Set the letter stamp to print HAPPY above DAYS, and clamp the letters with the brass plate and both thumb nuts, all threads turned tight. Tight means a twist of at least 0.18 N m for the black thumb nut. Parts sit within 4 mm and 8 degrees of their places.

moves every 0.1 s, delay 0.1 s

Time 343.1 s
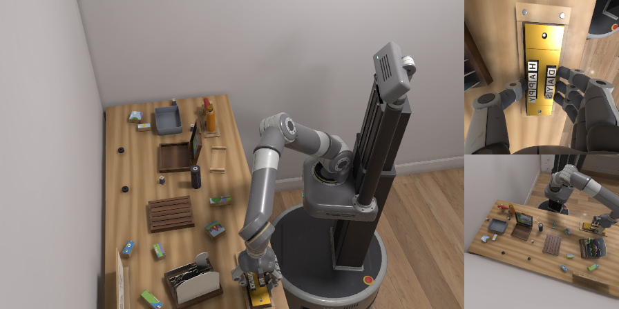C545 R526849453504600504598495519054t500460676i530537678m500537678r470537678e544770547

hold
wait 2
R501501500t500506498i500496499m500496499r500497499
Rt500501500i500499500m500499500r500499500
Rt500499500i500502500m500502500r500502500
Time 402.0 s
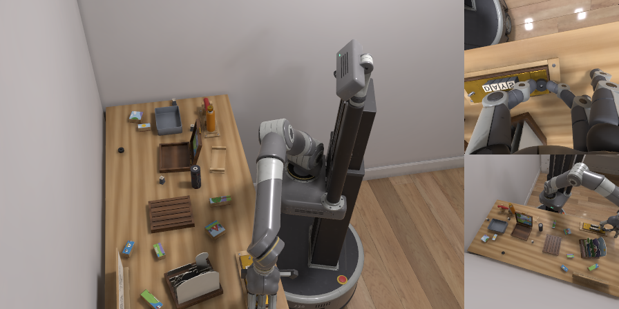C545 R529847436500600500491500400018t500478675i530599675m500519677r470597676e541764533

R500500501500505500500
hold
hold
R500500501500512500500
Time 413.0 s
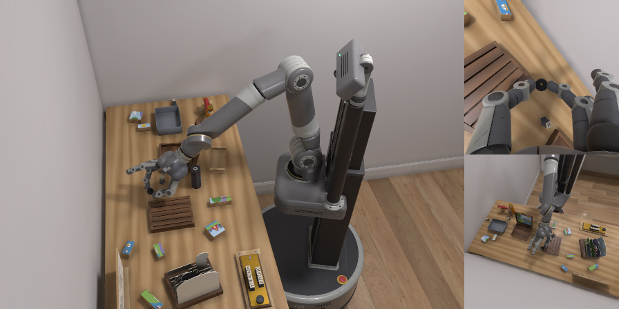C545 R435837538436574478430455556021t500477676i530601674m500520677r470601673e559740584

R541488457503484503500
R542488458502484503500
R544486458502483504500
R544486460502483504500
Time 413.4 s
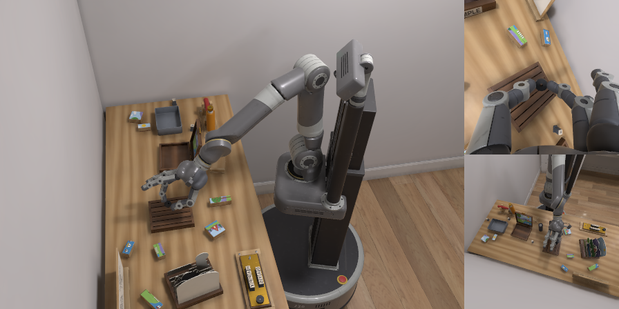C545 R454832519439572467421449535021t500477676i530601674m500520677r470601673e572738583

R545486461503483503500
R545486462503483503500
R546485462503483502500
R547484463504482500500
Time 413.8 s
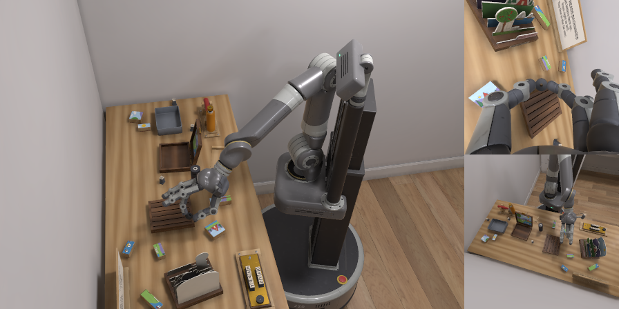C545 R474826502444570455419443511021t500477676i530601674m500520677r470601673e585738585

R547484465505482499500
R547483465506482499500
R548483466506482499500
R548484467506482500500
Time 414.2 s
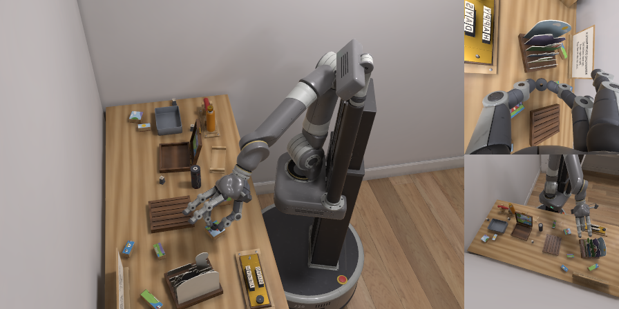C545 R496818486458574448420443484021t500477676i530601674m500520677r470601674e592738588

R548484469504483501500
R545485472502485502500
R539488477500487502500
R531490482499490501500
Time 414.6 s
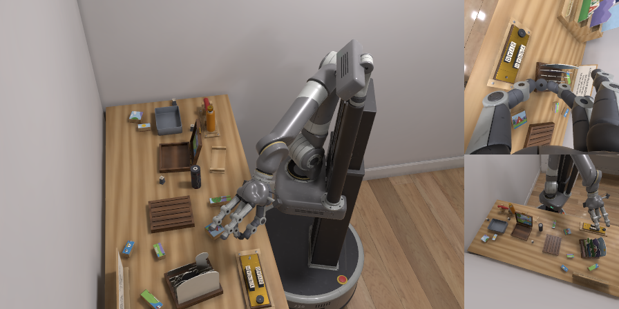C545 R517812473469576443428442462021t500477676i530601674m500520677r470601674e594739590

R522492486499493500500
R514495491500495500500t500503499i500501499m500496499r500501499
R507498496i500504497r500504498
R503499498500499500500i500506496m500497499r500506496
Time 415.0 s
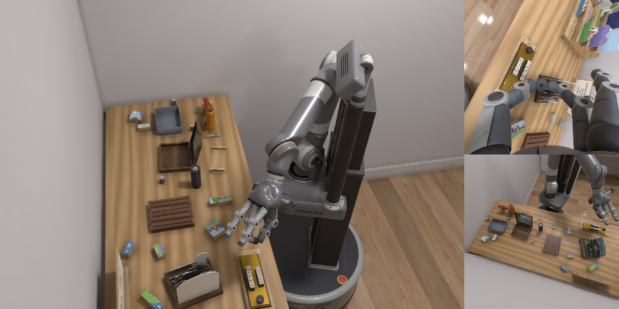C545 R525809467474576440433441455021t500476676i530601673m500521678r470601673e595739591

R502499499i500507496m500496499r500507496
R502499499499499500500i500506497
R503499499
hold
